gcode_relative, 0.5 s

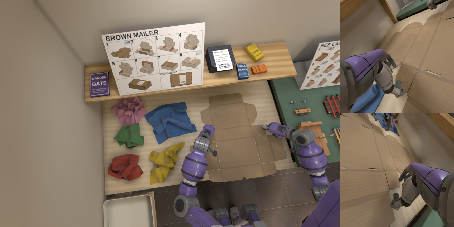R 555 -203 29, 11 -6 -99, 69 72 3, 24, tips 16 20 107, 16 75 108, 6 43 74, -10 40 65. L 586 159 28, 5 -2 -100, -80 59 -5, 31, tips 16 -17 107, 15 -83 117, 6 -43 74, -10 -40 66. Base. Camera 351 402 1216, 32 -3 -95, -13 -99 -1

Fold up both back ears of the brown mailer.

T1 G91 G1 X26.5 Y12.5 Z-4.5 A9.2 B-0.4 C10.8 S27.8
T2 G91 G1 X3.0 Y13.1 Z-4.2 A-4.1 B-4.4 C-18.4 S21.2
T2 M100 (thumb) 0.8 -7.1 -1.9
T2 M100 (index) 2.0 9.9 -2.4
T2 M100 (middle) 0.8 0.0 -2.3
T2 M100 (ring) 0.0 0.0 -1.7
